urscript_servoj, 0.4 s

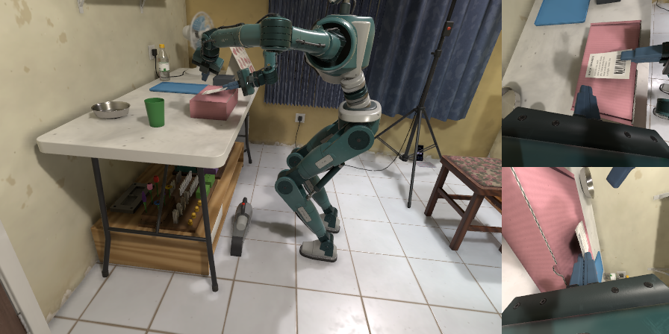R joints 82 -7 -111 97 8 -90 20, 485 139 845, 93 18 -31, 31 5 95, 0. L joints 111 67 -116 102 113 -44 -61, 529 260 905, 42 -51 -75, -91 -19 -37, 0. Torso joints 281. Base. Camera -39 1388 1153, 26 -84 -47, -95 -32 4
servoj([1.4312, -0.1145, -1.9288, 1.6866, 0.1434, -1.5641, 0.3434]) # right
rq_move(254) # right
servoj([1.9433, 1.1763, -2.0184, 1.7835, 1.9798, -0.7711, -1.0560]) # left
rq_move(255) # left
set_torso([0.281])
set_base([0.000, 0.000, 0.0000])

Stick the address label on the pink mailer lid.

servoj([1.4098, -0.1165, -1.9487, 1.6784, 0.1224, -1.5631, 0.3581]) # right
rq_move(255) # right
servoj([1.8737, 0.9227, -2.0707, 1.7137, 1.9018, -0.5911, -0.8736]) # left
rq_move(254) # left
set_base([0.000, 0.000, 0.0001])
